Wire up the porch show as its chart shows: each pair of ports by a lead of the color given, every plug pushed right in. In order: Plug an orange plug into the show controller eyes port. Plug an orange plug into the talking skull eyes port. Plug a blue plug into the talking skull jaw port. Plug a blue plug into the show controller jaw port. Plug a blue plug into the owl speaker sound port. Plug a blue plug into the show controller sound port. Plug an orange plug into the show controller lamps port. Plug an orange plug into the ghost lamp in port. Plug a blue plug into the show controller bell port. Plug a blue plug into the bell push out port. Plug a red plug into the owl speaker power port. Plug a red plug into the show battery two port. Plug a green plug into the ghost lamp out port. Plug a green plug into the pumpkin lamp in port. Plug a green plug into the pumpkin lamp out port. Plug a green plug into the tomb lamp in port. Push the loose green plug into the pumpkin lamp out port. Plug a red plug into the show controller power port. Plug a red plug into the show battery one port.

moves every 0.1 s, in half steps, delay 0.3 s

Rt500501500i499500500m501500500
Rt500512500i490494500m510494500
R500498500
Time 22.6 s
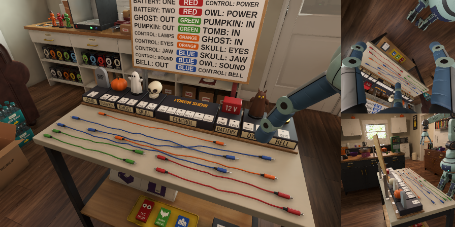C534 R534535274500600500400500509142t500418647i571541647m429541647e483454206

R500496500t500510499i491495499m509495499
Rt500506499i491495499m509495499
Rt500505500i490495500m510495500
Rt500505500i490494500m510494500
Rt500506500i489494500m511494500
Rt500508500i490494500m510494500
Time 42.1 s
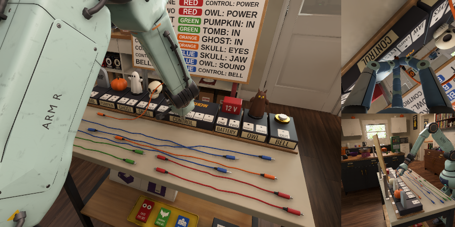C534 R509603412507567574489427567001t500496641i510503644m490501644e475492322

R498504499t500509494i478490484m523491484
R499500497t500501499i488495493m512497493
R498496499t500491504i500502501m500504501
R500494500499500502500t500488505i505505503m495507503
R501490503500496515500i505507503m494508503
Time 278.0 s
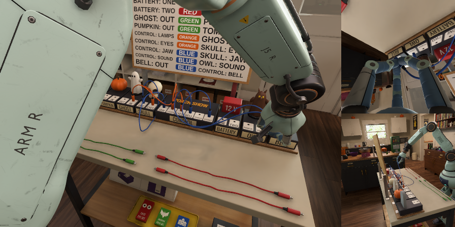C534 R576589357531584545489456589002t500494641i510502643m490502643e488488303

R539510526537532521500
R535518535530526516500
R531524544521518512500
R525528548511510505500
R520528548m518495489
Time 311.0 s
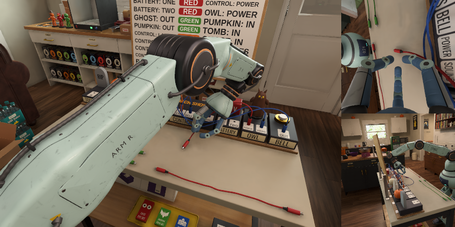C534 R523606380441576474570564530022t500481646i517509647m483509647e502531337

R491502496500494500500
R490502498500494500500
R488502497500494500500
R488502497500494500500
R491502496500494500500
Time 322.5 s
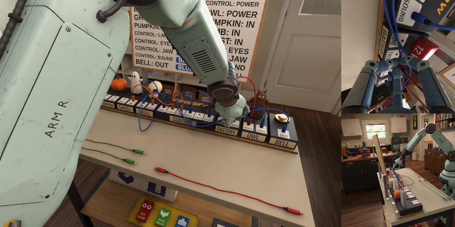C534 R555599391540578548542438566005t500492643i510504644m488504644e483493317

R503496503496506489500
R504496502492508492500i477494485e492500509
R500500504488508497500
R496498500486508498500
R497488503485508500500t500511494i480490487m521491487
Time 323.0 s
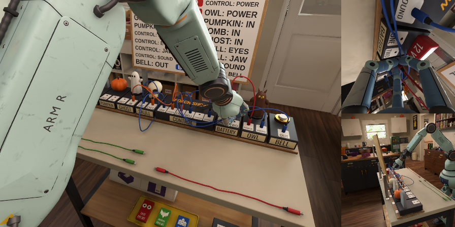C534 R556598392550574544539435565005t500492643i510504644m488504644e481492319

R500502504482508507500
R502504505483506514500
R500504504488504521500t500510494
R501504503494500524500
R504504502498498525500
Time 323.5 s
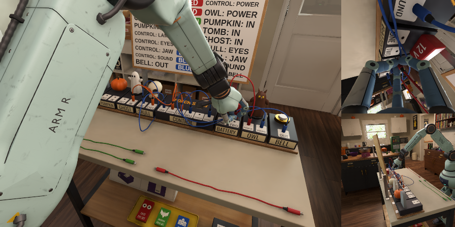C534 R556599393551581530545445571004t500492643i510504644m488503644e480494321

R504502502501496527500
R504502502506494527500
R504504500511492525500
R503502499514492524500
R502502501512492518500
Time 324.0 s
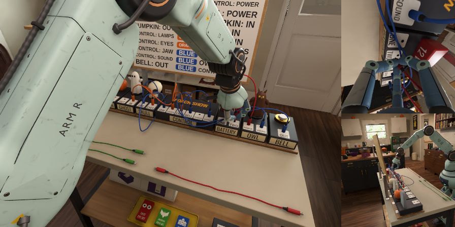C534 R556600393531591528555459573004t500492643i510503644m488503644e485497323

R502502501507496510500
R502500501503498503500
hold
hold
hold
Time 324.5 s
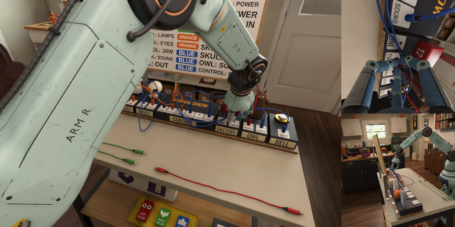C534 R556600394515592537557461572004t500492643i510503644m488503644e490500321

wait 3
R501502503
R502504505
R502506505
R503504503
R505504504
R505506502
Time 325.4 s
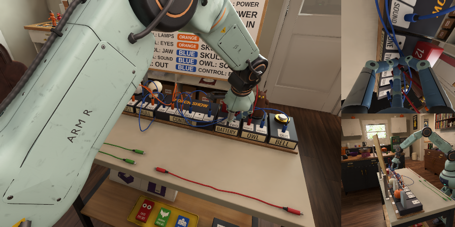C534 R557601394514592538557461573004t500492643i510503644m488503644e491500321

R504506502
R502506501
R500506500
R498508499
R498510499
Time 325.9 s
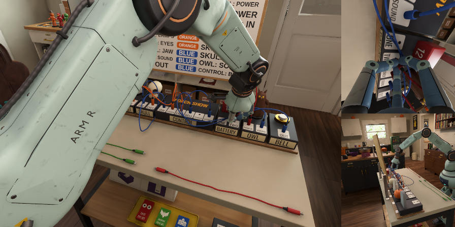C534 R558602395514591538557461572004t500493643i510503644m488503644e492502322

R500510500
R500510500
R498510499
hold
hold
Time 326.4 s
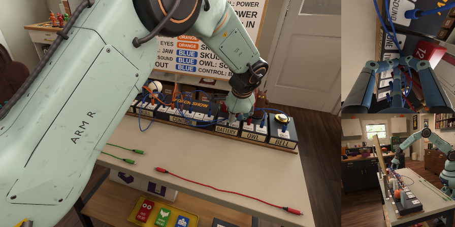C534 R558603395515591538557461572004t500493642i510504644m488503644e492502322

R499508502
hold
hold
hold
hold
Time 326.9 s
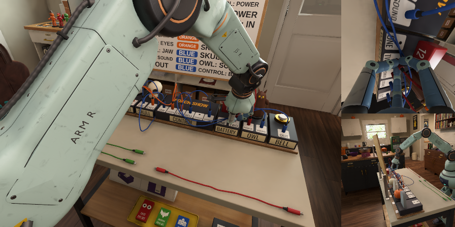C534 R558603395515591538557461572004t500493642i510504644m488504644e492502322

R500510500
hold
R498512499
hold
R499512502
R499512502
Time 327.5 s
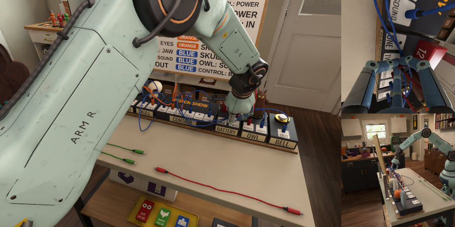C534 R558603395515591538557461572004t500493642i510504644m488504644e492502322

hold
hold
Rm521490486
hold
R499510502
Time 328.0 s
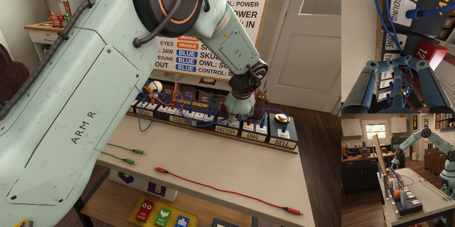C534 R558603395515591538557461572003t500494642i510501644m489505644e492502322

Rm520489487
hold
hold
R498510499
R496508498i481493488
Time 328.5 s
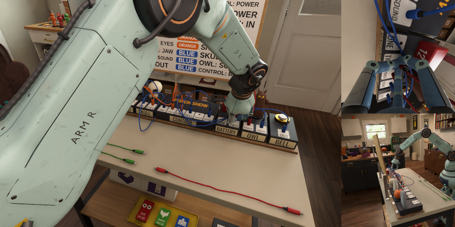C534 R558604395515591538557461572002t500495641i510499643m490506644e492502322

R496504498t500503499i486496492m514492492
R497500501t500494503i497502499m503498499
R498492504t500487506i506509504m493503503
R498488504t500487505i507510504m491504504
R500484504493494501500m492505503
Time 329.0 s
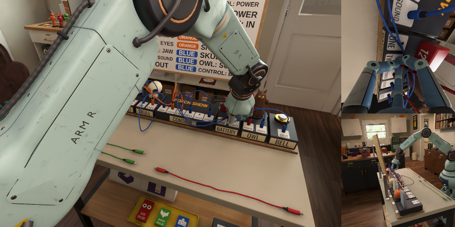C534 R558604394515591538557461572000t500496641i510496642m493505643e492502322

R501484503487488501500t500497501i502507502
R501484503482488501500m499501500
R501482503482488501500i499502500m501500500
R503484503482486501500
R503486503482488501500m501499500
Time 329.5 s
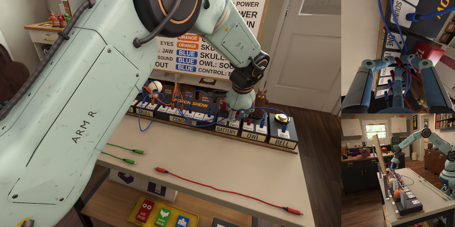C534 R557600395512594532553466578021t500482646i516508647m483510647e492502323

R505488509484488502500
R506490511487490501500
R506494507491494500500
hold
hold
